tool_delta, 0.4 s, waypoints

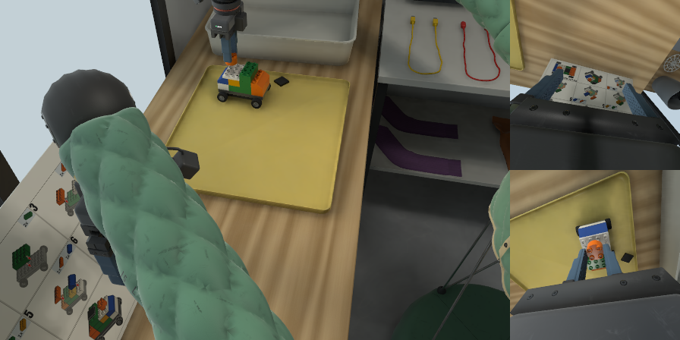R -81 648 1034, 0 100 0, 32 0 95, 30. L -170 492 350, 0 100 0, -20 0 -98, 110. Camera 780, -2 73 69, 100 3 0

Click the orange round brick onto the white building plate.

R500499512500500500488
